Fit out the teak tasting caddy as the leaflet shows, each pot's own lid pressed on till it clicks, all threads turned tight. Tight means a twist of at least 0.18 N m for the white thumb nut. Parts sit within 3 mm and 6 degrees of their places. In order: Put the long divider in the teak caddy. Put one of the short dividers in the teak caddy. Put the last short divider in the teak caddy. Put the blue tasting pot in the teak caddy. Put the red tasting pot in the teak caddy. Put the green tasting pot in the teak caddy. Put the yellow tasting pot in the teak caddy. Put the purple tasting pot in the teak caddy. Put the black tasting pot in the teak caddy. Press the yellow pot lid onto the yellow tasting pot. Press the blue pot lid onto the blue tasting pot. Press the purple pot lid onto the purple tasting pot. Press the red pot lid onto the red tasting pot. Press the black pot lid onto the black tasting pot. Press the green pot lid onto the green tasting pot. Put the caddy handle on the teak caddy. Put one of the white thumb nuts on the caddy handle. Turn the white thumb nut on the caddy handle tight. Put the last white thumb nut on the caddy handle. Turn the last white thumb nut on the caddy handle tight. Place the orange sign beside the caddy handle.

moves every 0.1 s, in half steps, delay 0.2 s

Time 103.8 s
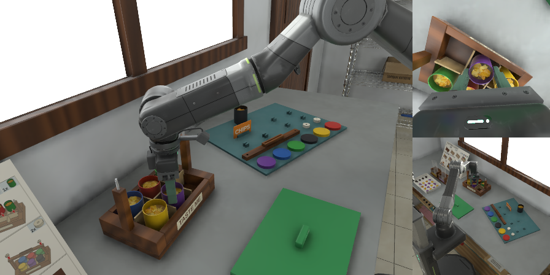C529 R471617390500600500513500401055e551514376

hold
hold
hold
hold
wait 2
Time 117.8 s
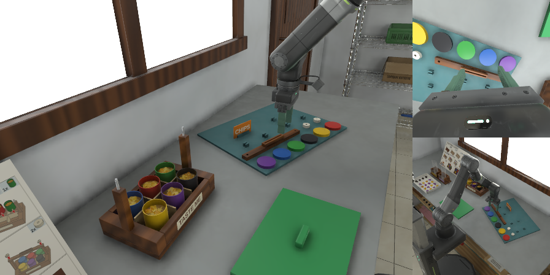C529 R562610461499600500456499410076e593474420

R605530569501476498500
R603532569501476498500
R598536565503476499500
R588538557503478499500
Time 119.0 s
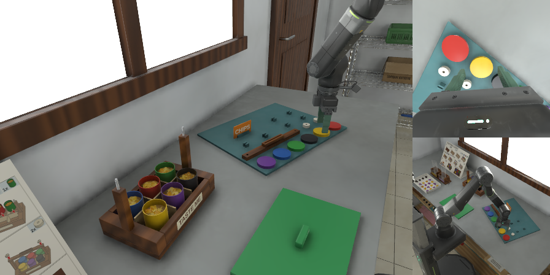C529 R599625487500600500485499401076e607484446

R499500496
R498500495
hold
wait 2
R501506498
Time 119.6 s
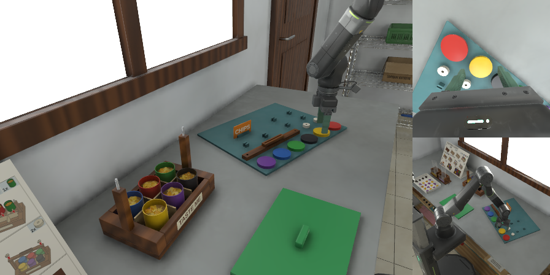C529 R599626487500600500485499401076e606484446

R503514499
R503520499
R501522498
R501516498
R501508498
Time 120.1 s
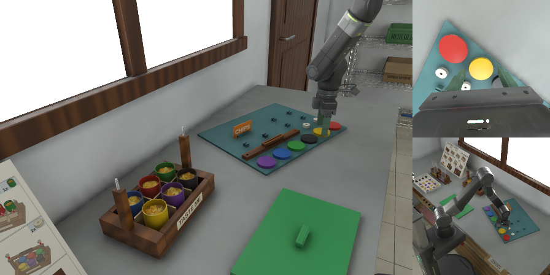C529 R599629487500600499485499401076e605487449

hold
hold
R501498498500498500460
R501498498500498500460
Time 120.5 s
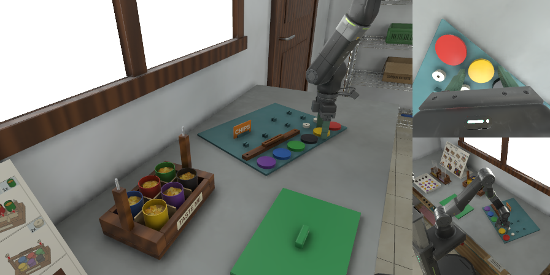C529 R599631487500600499485499401076e605488449

R501500496500500500460
R501500496500500500460
R501498498500500500490
R501498498502500501490
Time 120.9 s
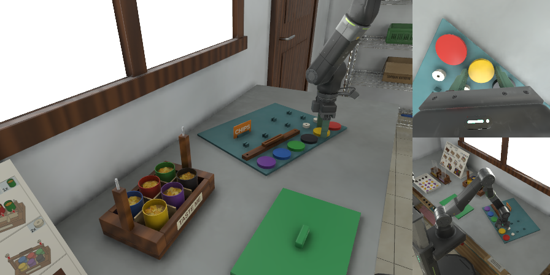C529 R599631487500600499486499401059e605488449

R501498498502500501490
hold
hold
hold
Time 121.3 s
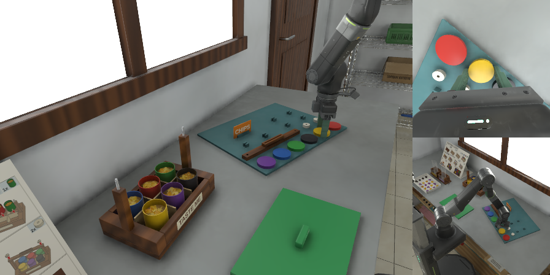C529 R599631487499600500486500401059e605488449

hold
R493482491
R481466483
R458458462501496498500
R435458443498492499500
R417462430500488500500
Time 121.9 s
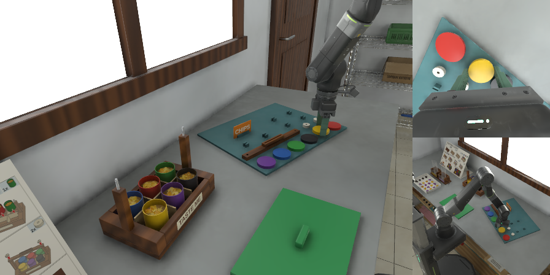C529 R597628485499600500486500401059e604485446

R409466423500488500500
R406470420500490500500
R404472419499490502500
R404474419499488502500
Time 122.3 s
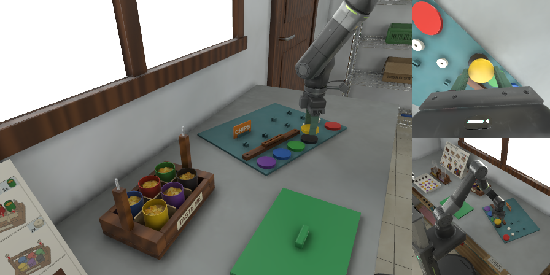C529 R580620471500600500493500400059e597479432

R404478417497488501500
R404480419498490499500
R403480421500490500500
R404482419499490502500
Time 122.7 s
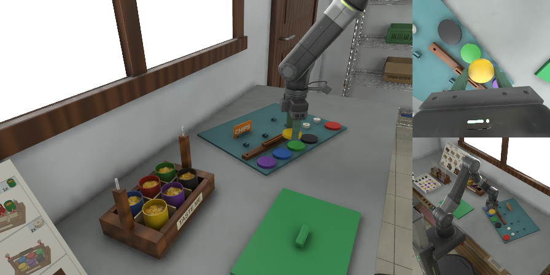C529 R559614454500600500501500400059e589476417

R404482417499490502500
R404484419499490502500
R404484419499490502500
R404486419499490502500
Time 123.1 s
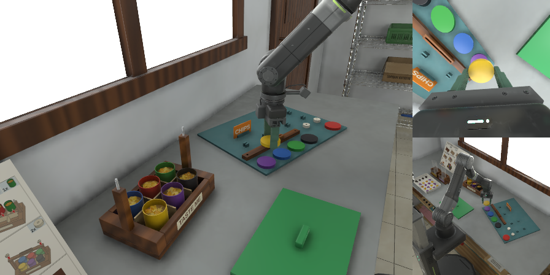C529 R535610434500600500510500400059e580477401

R404486419500490500500
R403488421498490499500
R403488421497490501500
R404490419499488502500
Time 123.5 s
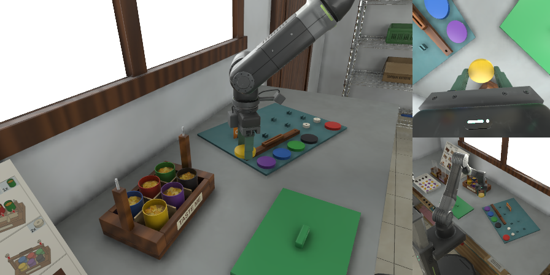C529 R514607416501600500517500401059e572483390

R404490419499488502500
R404492419499490502500
R405494421499490502500
R405496421499488502500
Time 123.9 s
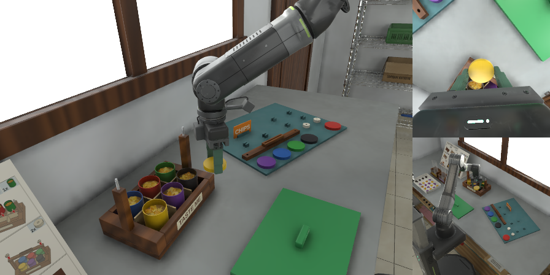C529 R495605401500600500525500403059e566489382

R405498421499488502500
R414504427500490500500
R429510438500490500500
R453518460499494502500
